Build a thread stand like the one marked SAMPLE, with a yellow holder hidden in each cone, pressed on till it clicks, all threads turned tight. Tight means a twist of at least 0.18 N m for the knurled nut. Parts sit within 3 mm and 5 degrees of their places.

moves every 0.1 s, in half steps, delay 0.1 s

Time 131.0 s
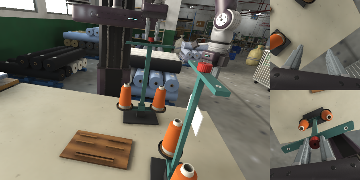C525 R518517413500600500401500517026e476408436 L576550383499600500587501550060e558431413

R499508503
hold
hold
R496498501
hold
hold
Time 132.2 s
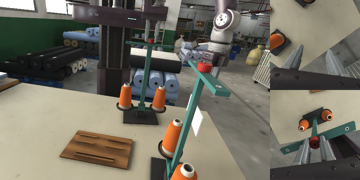C525 R518518413500600500402499520026e477409436 L576550383499600500587501550060e558431413

R496498501500608500500
R496498501502608499500
R497498503502610499500
R497498503500610500500
R499498503501608502500
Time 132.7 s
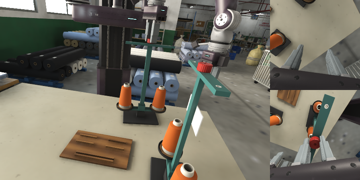C525 R518519413500600500462499592026e477409436 L576550383499600500587501550060e558431413

R499498503503608501500
R497498503502610499500
R497498503502610499500
R497498503503608501500
R497498503503608501500
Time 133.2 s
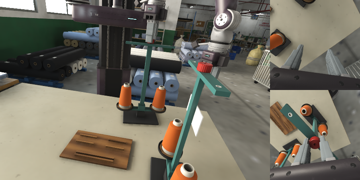C525 R518519413500600501557500582026e477409436 L576550383499600500587501550060e558431413

R497498503502610499500
R497498503500606500500
R497498503500580500500
R499498503500552500500
R499498503500538500500
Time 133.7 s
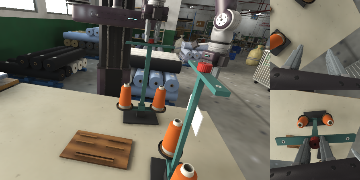C525 R518519413499600501599500510026e477409436 L576550383499600500587501550060e558431413

R497498503500536500500
R497498503500536500500
R496498501500540500500
R498498501500566500500
R497500503500592500500
